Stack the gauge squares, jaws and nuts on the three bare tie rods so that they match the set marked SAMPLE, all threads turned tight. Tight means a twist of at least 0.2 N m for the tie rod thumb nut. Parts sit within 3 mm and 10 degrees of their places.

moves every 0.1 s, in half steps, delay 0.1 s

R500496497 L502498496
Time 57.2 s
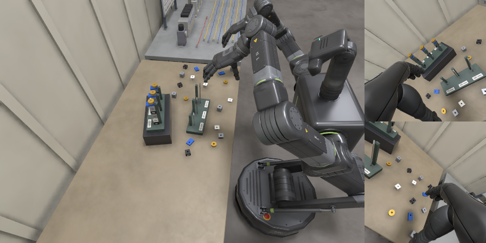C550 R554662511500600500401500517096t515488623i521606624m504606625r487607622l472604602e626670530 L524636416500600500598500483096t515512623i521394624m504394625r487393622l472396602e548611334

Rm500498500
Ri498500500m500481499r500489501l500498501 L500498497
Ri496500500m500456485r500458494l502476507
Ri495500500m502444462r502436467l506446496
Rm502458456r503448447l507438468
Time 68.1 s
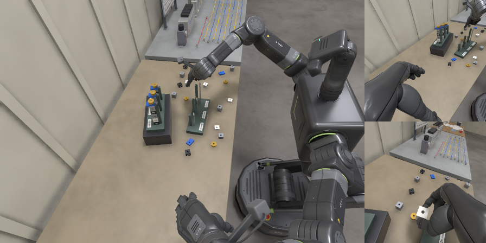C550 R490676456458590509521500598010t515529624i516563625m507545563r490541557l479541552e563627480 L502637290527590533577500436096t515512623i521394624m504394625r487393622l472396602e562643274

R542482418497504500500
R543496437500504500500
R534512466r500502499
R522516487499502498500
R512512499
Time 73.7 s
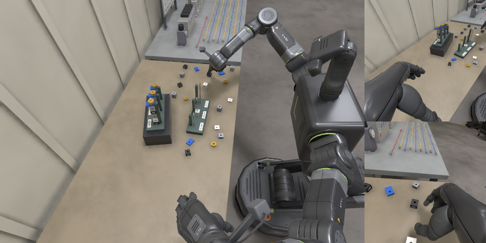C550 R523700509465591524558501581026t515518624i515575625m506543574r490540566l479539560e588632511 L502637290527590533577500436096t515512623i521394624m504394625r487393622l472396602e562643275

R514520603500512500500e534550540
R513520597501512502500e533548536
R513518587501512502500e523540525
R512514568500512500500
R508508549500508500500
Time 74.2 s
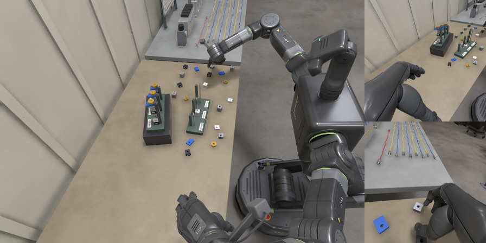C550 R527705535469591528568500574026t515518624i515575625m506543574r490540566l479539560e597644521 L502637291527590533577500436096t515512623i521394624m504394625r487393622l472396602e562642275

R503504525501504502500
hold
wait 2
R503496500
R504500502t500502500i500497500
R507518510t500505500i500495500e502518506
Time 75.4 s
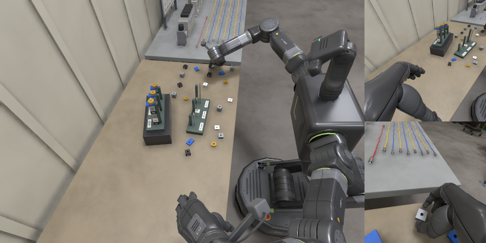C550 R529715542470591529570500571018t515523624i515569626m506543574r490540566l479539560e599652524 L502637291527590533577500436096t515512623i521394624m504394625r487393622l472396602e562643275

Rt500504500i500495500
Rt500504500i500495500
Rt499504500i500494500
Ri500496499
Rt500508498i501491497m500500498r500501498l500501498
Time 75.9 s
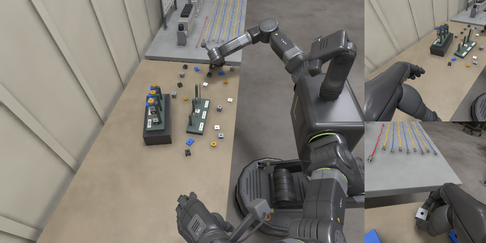C550 R529716542470591529570500572011t515527625i515563626m506543574r490540566l479539560e599652524 L502637291527590533577500436096t515512623i521394624m504394625r487393622l472396602e562643275

R502498499t501514496i502486495m500500497r500500497l501500497
R507486495500498500500
R511472487500496500500t502516495i503485495m500500497r500500497l501500497
R515458462500492500500t502515496m500500497r500500497
R518452436500488500500m500500497l500500498
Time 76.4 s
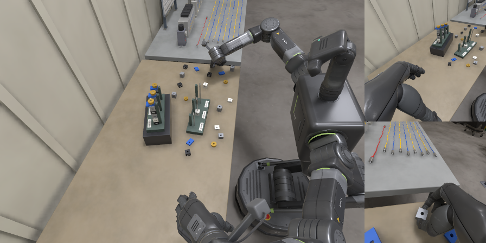C550 R530713540469591529568500573009t515529624i516562626m506544571r490540563l479539556e601651524 L502637291527590533577500436096t515512623i521394624m504394625r487393622l472396602e562643275

R511452416500488500500m500500497r500500497l500500498
R503456404500488500500e480470485
R497458399500488500500m500500497r500500497l500501498e464458474
R491460398500488500500e459458470
R488462398500488500500m500500497r499501498l500501498e451466466
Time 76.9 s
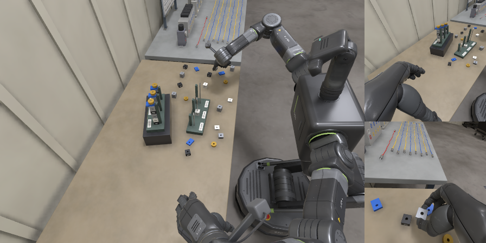C550 R531700516465590525559500581009t515529624i516562626m506544566r491540559l479540553e599644522 L502637291527590533577500436096t515512623i521394624m504394625r487393622l472396602e562642275

R486462397499486498500e448462458
R481464398499486498500e448448448
R478464400500488500500i501485495m500501498r500501499l500501499e449438436
R475464400500488500500e450442430
R476466401499488498500e457440423
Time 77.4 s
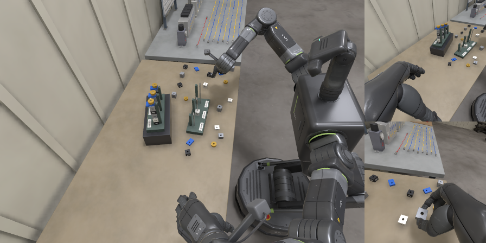C550 R525691487463590522549499587010t515529624i516562625m506544563r490541557l478541551e585631509 L502637290527590533577500436096t515512623i521394624m504394625r487393622l472396602e562643275

R472468402497486500500t502515496r500502499e460450423
R470468403498486501500e462458419
R467470406498488501500e466462414
R463468406500488500500e467472416
R458468407500486500500e465486420
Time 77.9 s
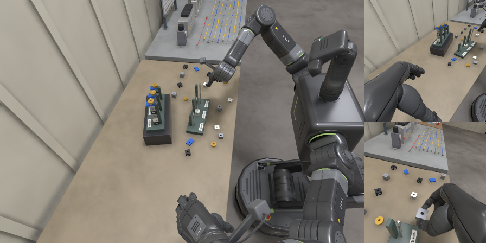C550 R516683460461591517539500592010t515529624i515562625m506545562r490543556l478541551e574618487 L502637290527590533577500436096t515512623i521394624m504394625r487393622l472396602e562643275

R454472412498486501500e466496426
R454478425498486501500
R457484440498486501500
R466494463498488501500
R476500483500492500500
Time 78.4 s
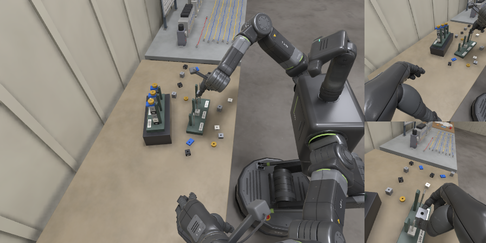C550 R503677439460591511527500596010t515529624i515562625m506545562r490543556l478541551e565617468 L502637290527590533577500436096t515512623i521394624m504394625r487393622l472396602e562643275

R488500497501494502500
hold
hold
hold
R502506503
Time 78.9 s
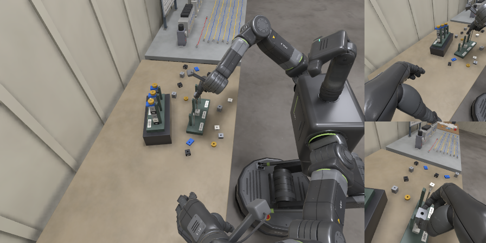C550 R500678438459591510523499597010t515529624i515562625m506545562r490543556l478541551e564618465 L502637290527590533577500436096t515512623i521394624m504394625r487393622l472396602e562643275

R503514505
R503518505
R504518502
R504512502
hold
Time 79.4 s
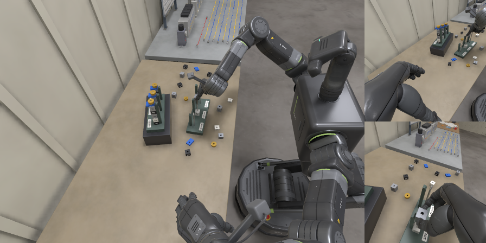C550 R501682438459591510523500597010t515529624i515562625m506545562r490543556l478541551e563620466 L502637290527590533577500436096t515512623i521394624m504394625r487393622l472396602e562643275

hold
hold
R501524502
R501550502
R503562500
R503560500
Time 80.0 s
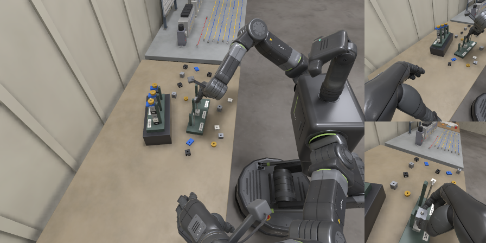C550 R500688438459591510523499597010t515529624i515562625m506545562r490543556l478541551e561623466 L502637290527590533577500436096t515512623i521394624m504394625r487393622l472396602e562643275

R503560500
R503556500
R504542502
R504526502
hold
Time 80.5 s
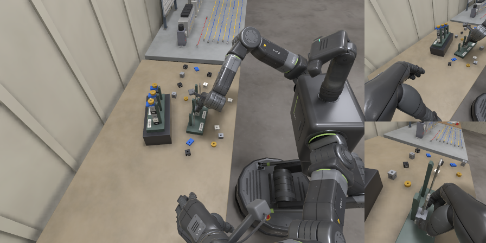C550 R500704438459591510523499597010t515529624i515562625m506545562r490543556l478541551e556630465 L502637290527590533577500436096t515512623i521394624m504394625r487393622l472396602e562643275

hold
R501500502
hold
Rt501512497i502489497
Rt500504499i500496499
R501498502t500499500i500501500
Rt500498500i500501500
R502494503500498500500t500498500i500502500
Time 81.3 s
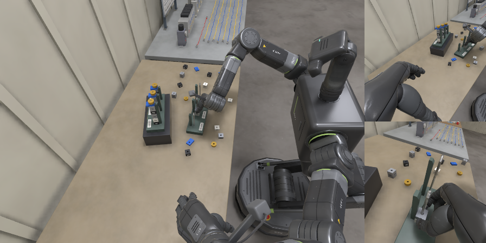C550 R501705438459591510523499597012t516527624i515564626m506545562r490543556l478541551e556631465 L502637290527590533577500436096t515512623i521394624m504394625r487393622l472396602e562643275

R506484501500496500500t500498500i500502500e507486500
R507472500498494501500t500495500i500506500m500500502r500499501l500499501e512478503
R512448499498488501500t500490500i500511500r500499502l501497503
R514426500500484500500t500493500m500500507r500498506l500498505
R511408502500482500500r500499504
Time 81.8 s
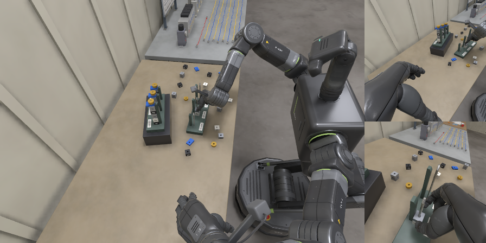C550 R502696437458590507516500599024t516520624i515572626m506545564r490542558l479539553e559626467 L502637290527590533577500436096t515512623i521394624m504394625r487393622l472396602e562643274

R502400506500482500500m500500506r500497504l500500503
R483406524500484500500m500499505r500498503
R467422543500484500500m500499504r500499503l501500502
R453458565500482500500m500499503
R445494581500482500500l500500502
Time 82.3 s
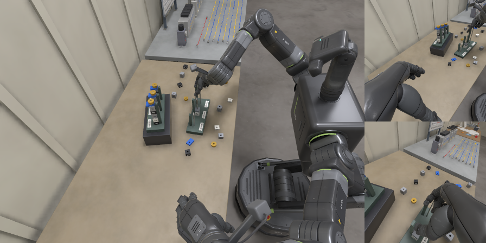C550 R497673443458591500500500600027t516518624i515576626m506543573r490539564l479539557e568617475 L502637290527590533577500436096t515512623i521394624m504394625r487393622l472396602e562643274

R444524587500482500500r500501502l500500502e507526551
R451538587500482503500e508528549
R457546585500482503500e507536551
R463552583500482500500
R466556583501482502500
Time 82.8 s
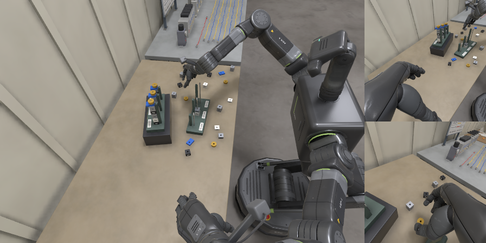C550 R484682466459591492483500598027t516518624i515576626m506543574r490540566l479539559e571624489 L502637290527590533577500436096t515512623i521394624m504394625r487393622l472396602e562643275

R470560585500482503500
R474562585498482501500e510556552
R481562583500484500500e512562551
R488560580501484502500
R496554574500482503500
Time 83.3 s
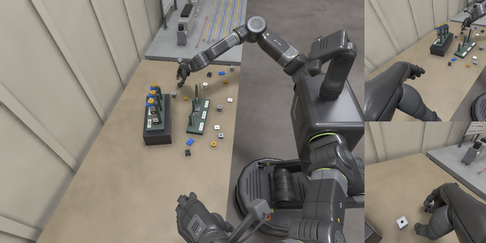C550 R476698488461591486467500594027t516518624i515576626m506543574r490540566l479539559e574638503 L502637290527590533577500436096t515512623i521394624m504394625r487393622l472396602e562643275

R509540560498484501500
R517526542500488500500
R512512521
hold
hold
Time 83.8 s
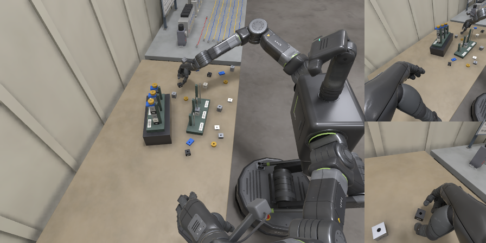C550 R478707500462591482456500590027t516518624i515576626m506543574r490540566l479539559e580645512 L502637290527590533577500436096t515512623i521394624m504394625r487393622l472396602e562643274

hold
hold
hold
R495516511498498501500t500505500i500494500
R488534518e491536504
R492542516500498500500t499505500i500494500
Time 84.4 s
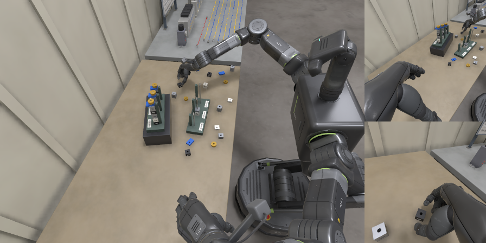C550 R477708500462591481456500590026t516518624i515575626m506543574r490540566l479539559e580646512 L502637290527590533577500436096t515512623i521394624m504394625r487393622l472396602e562643275

R496538508t499504500i500494500
R501520502t500504500i500494500
Rt500504500i500493500
Rt500504500i500493500
Rt500504500i501493500
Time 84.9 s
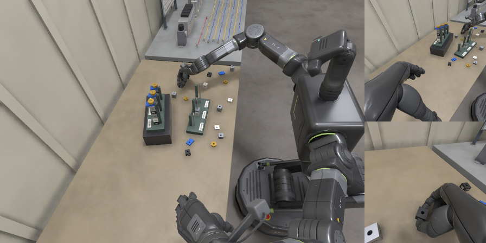C550 R476716502463591481455500589014t515526624i515565626m506543574r490540566l479539559e578652512 L502637290527590533577500436096t515512623i521394624m504394625r487393622l472396602e562643275

Rt500501500i500497499
Rt500506498i501493497m500500499r500500499
Rt501512497i502488496m500500497r500500497l501500497
R501496502t501516496i502485495
R503482498500504500500m500500497r500500497
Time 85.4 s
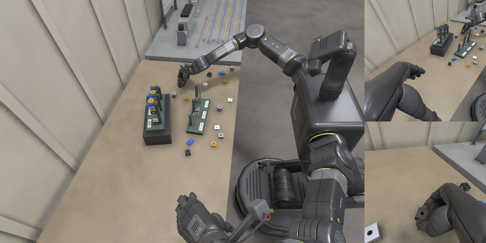C550 R476716502462591481455500589011t515527624i516561625m506543573r490540565l479539559e578652512 L502637290527590533577500436096t515512623i521394624m504394625r487393622l472396602e562643275

R506466491498508501500m500500497r500500497l501500497
R512446472500512503500t502515496m500500497
R521434453500518500500m500500497r500500497
R527430439500520500500m500500497r500500497l500500498
R530434432500520500500
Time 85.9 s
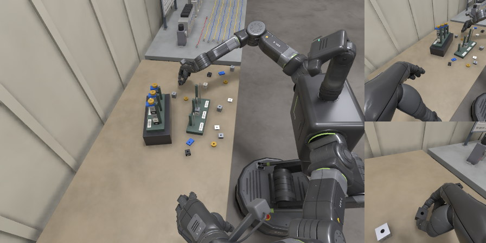C550 R478706497460590484464500593010t515527624i515561625m507544568r491540560l480539555e578646511 L502637291527590533577500436096t515512623i521394624m504394625r487393622l472396602e562643275

R529438427500520500500m500500497r499501498l500501498
R531442426500520497500
R533442425500520497500e477456455
R533444425500520500500m500501498r500501499l500501499e476456449
R533446422500522500500e476456443
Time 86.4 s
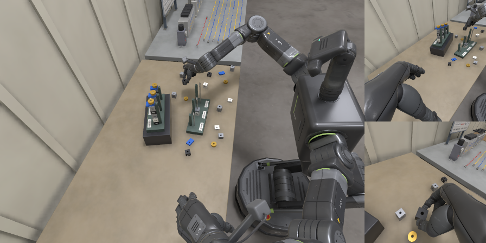C550 R485690477458591492482500598010t515527624i515561625m507544565r490541558l479540552e574636502 L502637290527590533577500436096t515512623i521394624m504394625r487393622l472396602e562643275

R535448421499522498500e480452438
R532448421499520498500r500501499l500501499
R533450420500520500500
R535458418500520500500
R535466418499520498500e489456417
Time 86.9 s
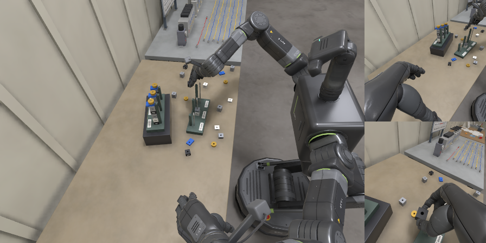C550 R494676456457590501502500600010t515528624i515561625m507545563r490542556l478542551e568624486 L502637290527590533577500436096t515512623i521394624m504394625r487393622l472396602e562643275

R531486426499520498500e494456413
R526506440500520500500e488480428
R516522467500518500500
R506528491500514500500
R503518500
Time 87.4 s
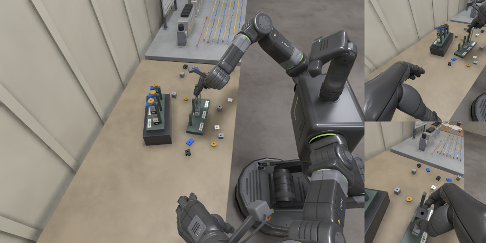C550 R500675438458590509520500598010t515527624i515561625m507545563r490542556l478542551e565618467 L502637290527590533577500436096t515512623i521394624m504394625r487393622l472396602e562643275

R504504502497502500500
hold
R503496500500500500500
hold
hold
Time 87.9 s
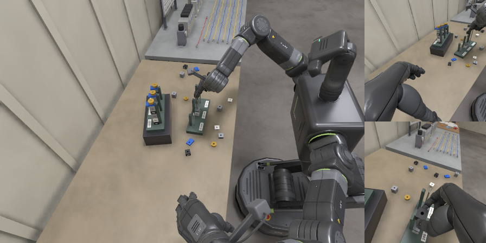C550 R501677438459591510523500597010t515527624i515561625m507545563r490542556l478542551e563619467 L502637290527590533577500436096t515512623i521394624m504394625r487393622l472396602e562643275

R502506503500498500500
R503512505500496500500
R502518503
R501518502
R503512500
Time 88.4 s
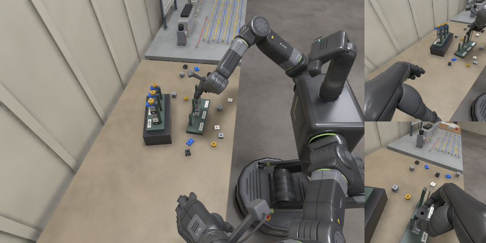C550 R500680438459591509522500598010t515528624i515561625m507545563r490542556l478542551e563620467 L502637290527590533577500436096t515512623i521394624m504394625r487393622l472396602e562643275

hold
hold
hold
R502518503
R501540502
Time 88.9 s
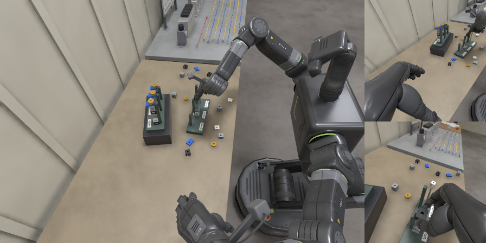C550 R500682438459591509522500598010t515527624i515561625m507545563r490542556l478542551e562621467 L502637290527590533577500436096t515512623i521394624m504394625r487393622l472396602e562643275

R501552502
R503550500
R503548500
R502546503
R502536503
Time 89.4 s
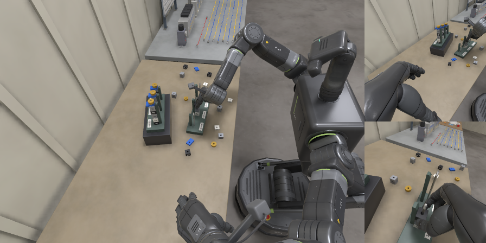C550 R500696438459591509522500598010t515528624i515561625m507545563r490542556l478542551e558627467 L502637290527590533577500436096t515512623i521394624m504394625r487393622l472396602e562643275

R503524500
R503508500
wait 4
Rt501511497i502489497r500501500
R501498502t500504499i500496499
R501496502t500499500i500501500r500499500
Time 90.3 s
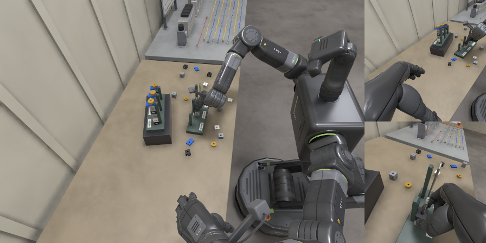C550 R500701438459591509522500598011t516528624i515562626m507545563r490542556l478542551e557629467 L502637290527590533577500436096t515512623i521394624m504394625r487393622l472396602e562643275

R504494502t500499500i500501500r500499500
R508486501t500498500i500502500
R516476501498502501500t500498500i500502500
R532456507498504501500t500495500i500507500m500500502r500500501l500499501
R544442517500506500500t500491500i500512500m500499505r500498503e529460516
